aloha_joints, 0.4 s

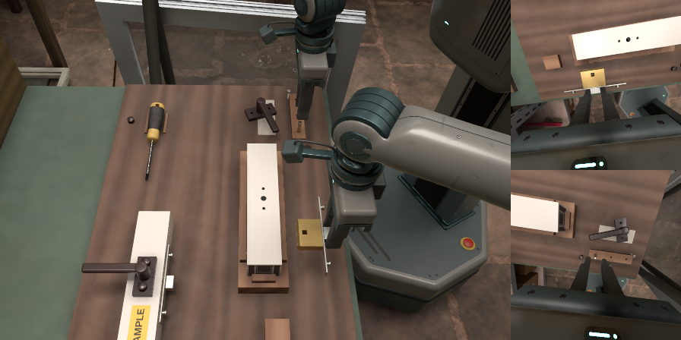R joints 110 26 -109 122 -79 73 -61, 479 -77 104, 0 0 -100, -48 -88 0, 26. L joints 108 39 -106 102 -78 83 32, 608 211 137, 1 1 -100, -48 -88 -1, 23. Torso joints 637. Base. Camera 905 454 790, -30 -51 -80, -87 49 2
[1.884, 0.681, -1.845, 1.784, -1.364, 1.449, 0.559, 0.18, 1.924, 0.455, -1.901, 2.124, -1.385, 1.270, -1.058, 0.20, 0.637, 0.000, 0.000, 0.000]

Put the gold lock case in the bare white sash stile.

[1.832, 0.561, -1.857, 1.908, -1.414, 1.364, 0.800, 0.00, 1.925, 0.455, -1.900, 2.123, -1.384, 1.270, -1.059, 0.20, 0.636, 0.000, 0.000, 0.000]
